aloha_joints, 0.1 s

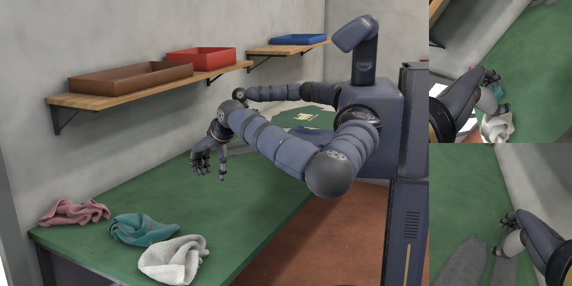R joints 74 63 -75 78 99 -55 -26, 615 -378 60, 0 1 -100, 82 57 1, 48, tips 15 15 124, 21 78 125, 4 79 125, -12 79 121, -28 81 109. L joints 101 80 -85 121 96 -66 7, 459 288 193, 0 0 -100, -82 58 0, 52, tips 15 -13 124, 21 -80 125, 4 -80 125, -13 -81 122, -27 -83 109. Torso joints 604. Base. Camera 149 1322 647, 27 -91 -32, -96 -26 -5
[1.755, 1.402, -1.477, 2.106, 1.670, -1.146, 0.115, 0.54, 0.015, -0.013, 0.124, 0.021, -0.080, 0.125, 0.004, -0.080, 0.125, -0.013, -0.081, 0.122, -0.027, -0.083, 0.109, 1.298, 1.099, -1.313, 1.365, 1.722, -0.955, -0.445, 0.50, 0.015, 0.015, 0.124, 0.021, 0.078, 0.125, 0.004, 0.079, 0.125, -0.012, 0.079, 0.121, -0.028, 0.081, 0.109, 0.604, 0.000, 0.000, 0.000]

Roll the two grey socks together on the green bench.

[1.755, 1.402, -1.477, 2.105, 1.670, -1.147, 0.115, 0.54, 0.015, -0.014, 0.124, 0.021, -0.080, 0.125, 0.004, -0.079, 0.125, -0.013, -0.081, 0.122, -0.027, -0.083, 0.109, 1.309, 1.018, -1.329, 1.197, 1.768, -0.956, -0.554, 0.50, 0.015, 0.015, 0.124, 0.021, 0.078, 0.125, 0.004, 0.078, 0.125, -0.012, 0.079, 0.121, -0.027, 0.080, 0.109, 0.604, 0.000, 0.000, 0.000]
